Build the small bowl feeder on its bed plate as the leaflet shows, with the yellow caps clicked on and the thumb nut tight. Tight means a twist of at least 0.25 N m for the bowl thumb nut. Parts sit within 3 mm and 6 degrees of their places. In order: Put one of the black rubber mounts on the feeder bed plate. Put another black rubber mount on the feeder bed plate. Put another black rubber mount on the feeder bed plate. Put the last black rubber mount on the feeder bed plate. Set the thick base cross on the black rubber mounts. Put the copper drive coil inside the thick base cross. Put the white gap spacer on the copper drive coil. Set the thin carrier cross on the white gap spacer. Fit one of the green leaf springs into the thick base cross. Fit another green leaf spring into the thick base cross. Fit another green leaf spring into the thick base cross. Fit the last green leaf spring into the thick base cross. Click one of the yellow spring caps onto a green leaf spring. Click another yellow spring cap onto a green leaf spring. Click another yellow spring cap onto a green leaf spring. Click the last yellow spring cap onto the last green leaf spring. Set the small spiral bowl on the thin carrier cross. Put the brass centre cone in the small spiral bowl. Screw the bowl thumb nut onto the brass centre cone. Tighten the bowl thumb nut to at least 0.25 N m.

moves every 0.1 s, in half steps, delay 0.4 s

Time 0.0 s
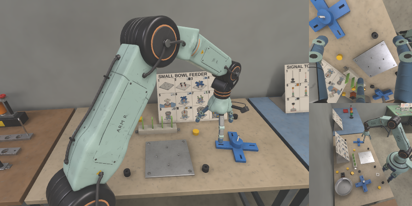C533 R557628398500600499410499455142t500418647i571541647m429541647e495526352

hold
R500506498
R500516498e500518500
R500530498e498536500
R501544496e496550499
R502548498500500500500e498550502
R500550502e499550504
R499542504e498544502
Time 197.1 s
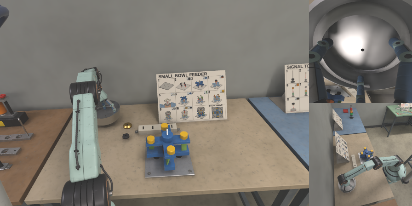C533 R412665481514598488568500573129t500428648i564537648m437537649e425588406

hold
R500496500 B499500499
B497500499
B495499500
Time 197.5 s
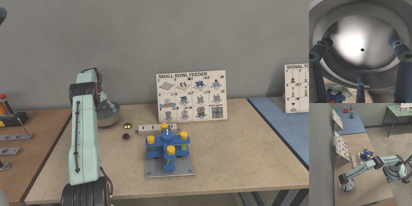C533 R413665479514598488568500573129t500428647i564537648m438536648e426588404

Rt500480493 B494498501
B493498500
B492498500
B491497500
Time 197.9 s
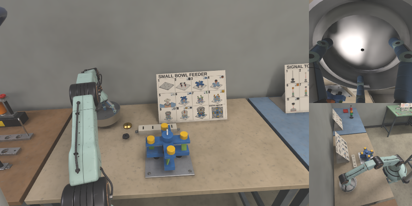C533 R413665478514598487568500573129t500428647i564537648m438536648e426588403

B490497500
B490497500
B490497500
Rt500481493 B491498500
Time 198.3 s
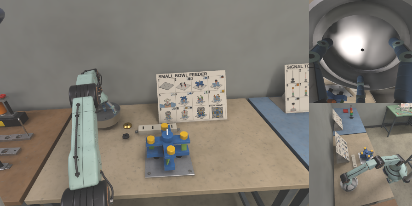C533 R414665475514598488568500573129t500428647i564537648m438536648e427588400

B492498500
B493498500
B494498500
B495499499
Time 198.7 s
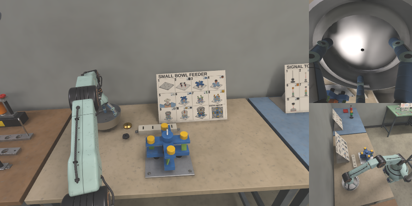C533 R415665471514598488568500573129t500428647i564537648m438536648e429588396

Rm457516472
B499500500
hold
hold
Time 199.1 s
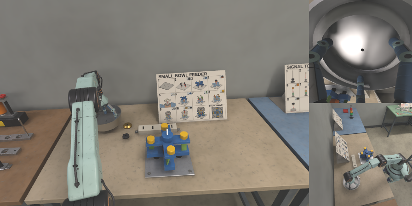C533 R416665468514598488568500573129t500428647i564537648m438536648e430588393

hold
Rm458518472
hold
Rm459519473
hold
